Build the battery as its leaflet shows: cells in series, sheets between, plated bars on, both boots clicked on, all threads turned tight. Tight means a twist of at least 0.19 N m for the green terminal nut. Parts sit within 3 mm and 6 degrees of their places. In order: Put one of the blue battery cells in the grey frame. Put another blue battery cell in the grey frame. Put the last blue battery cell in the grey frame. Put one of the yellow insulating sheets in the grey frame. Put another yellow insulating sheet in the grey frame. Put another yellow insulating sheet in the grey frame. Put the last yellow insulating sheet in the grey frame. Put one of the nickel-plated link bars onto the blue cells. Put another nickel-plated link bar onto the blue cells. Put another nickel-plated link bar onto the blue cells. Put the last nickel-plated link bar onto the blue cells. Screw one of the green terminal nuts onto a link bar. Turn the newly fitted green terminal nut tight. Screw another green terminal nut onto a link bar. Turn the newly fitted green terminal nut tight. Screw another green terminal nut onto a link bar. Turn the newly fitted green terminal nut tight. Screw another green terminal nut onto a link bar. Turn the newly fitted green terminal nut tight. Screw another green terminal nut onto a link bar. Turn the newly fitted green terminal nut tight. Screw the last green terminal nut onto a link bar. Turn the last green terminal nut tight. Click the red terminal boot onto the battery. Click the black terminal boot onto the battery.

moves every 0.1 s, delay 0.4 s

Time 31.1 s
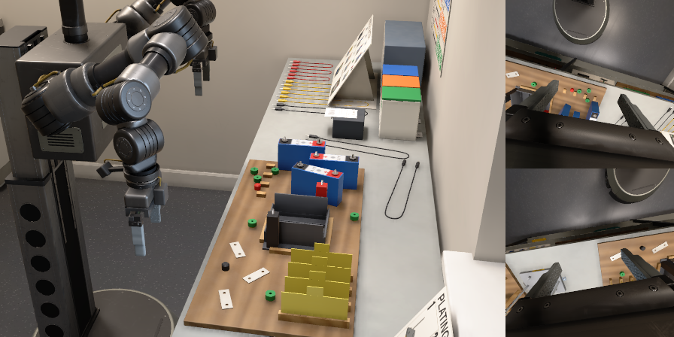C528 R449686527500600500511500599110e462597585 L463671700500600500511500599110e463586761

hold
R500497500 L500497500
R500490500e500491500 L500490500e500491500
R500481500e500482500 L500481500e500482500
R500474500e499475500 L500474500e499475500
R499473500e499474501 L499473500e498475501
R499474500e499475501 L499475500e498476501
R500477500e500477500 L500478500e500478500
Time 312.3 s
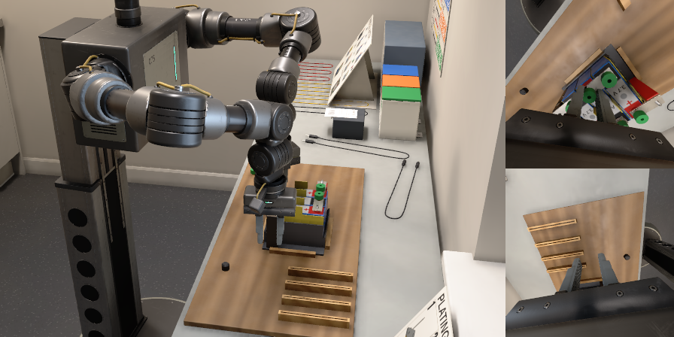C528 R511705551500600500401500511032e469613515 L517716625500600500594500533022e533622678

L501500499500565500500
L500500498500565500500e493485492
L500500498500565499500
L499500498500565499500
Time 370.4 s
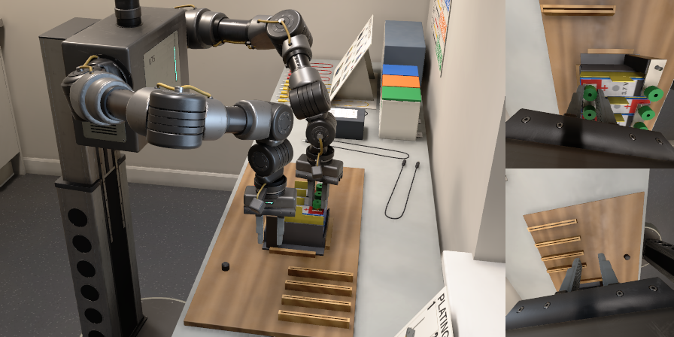C528 R512705551500600500401500511032e469614515 L543717609500600500409500541022e525620662

L499500501500515500500e500500500
hold
hold
L499500500500503500500
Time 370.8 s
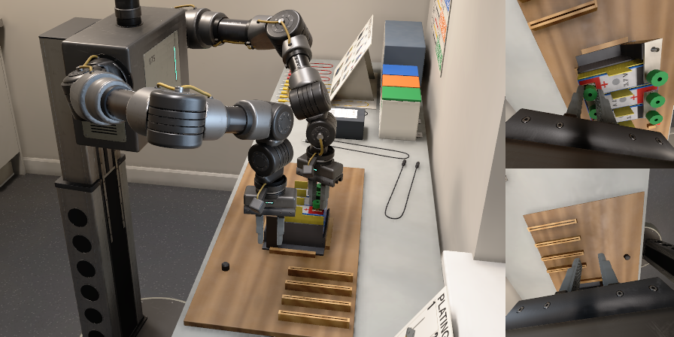C528 R512705551500600500401500511032e469614515 L543717609500600500423500564022e524620662

hold
hold
L499500500500502500510
L499500500500502500508
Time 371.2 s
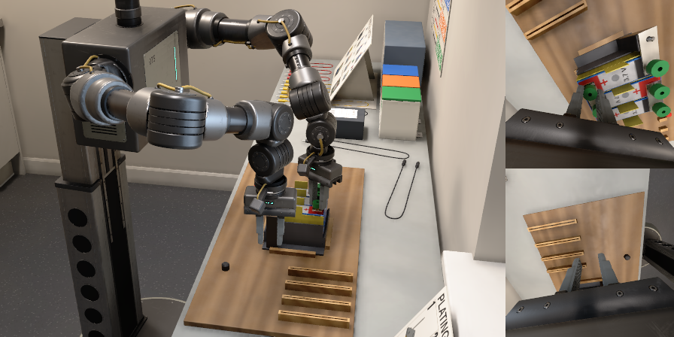C528 R512705551500600500401500511032e469614515 L543717609500600500431500572023e525620662

hold
hold
hold
L500500501
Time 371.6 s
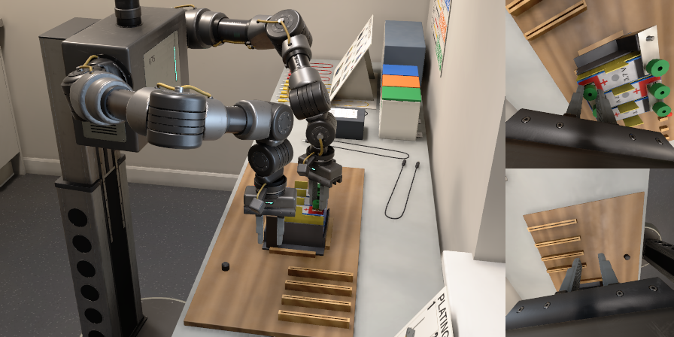C528 R512705551500600500401500511032e469614515 L543717609500600500431500573023e525620662

hold
hold
hold
hold
hold
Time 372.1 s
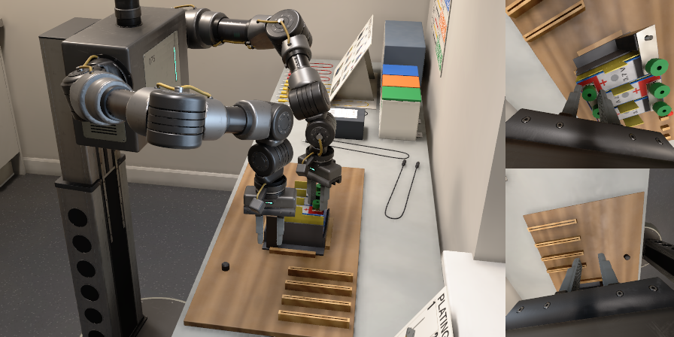C528 R511705551500600500401500511032e469614515 L543717609500600500432500574031e524620662

L500495500
L499490501
L496482507500499500500
L492477515
L485474528500498500500
L480476539500498500500
L473485551500497501500
